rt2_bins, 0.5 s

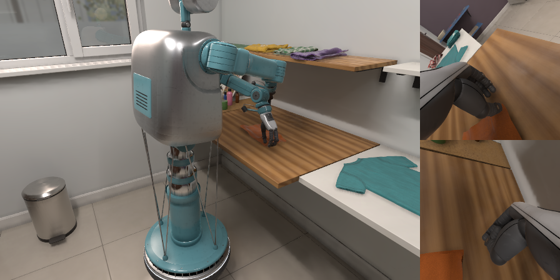R 573 26 846, -25 -12 -96, 79 55 -27, 0, tips 21 44 81, 17 48 124, 6 44 74. L 348 -215 805, 2 2 -100, 17 98 3, 24, tips 15 -27 125, 21 -67 125, 4 -66 125. Base. Camera -500 -982 1328, 51 75 -41, 82 -57 -2

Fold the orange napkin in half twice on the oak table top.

0 128 128 128 128 128 128 255 128 128 128 128 128 128 128 128 128 129 127 149 124 132 134 190 128 128 128 128 128 128 128 128 128 128 128 128
